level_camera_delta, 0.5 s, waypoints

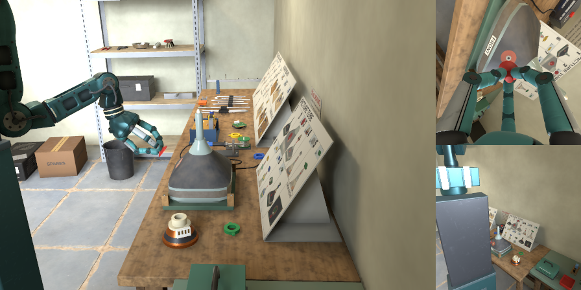R -199 425 1102, 78 62 -6, 62 -78 -2, 9, tips 0 -12 152, 12 7 152, -12 7 152. Base. Camera 1332, -1 36 93, 100 3 0

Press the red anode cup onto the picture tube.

R516516500502500500491t500508496i491495495m510494494 B500500500
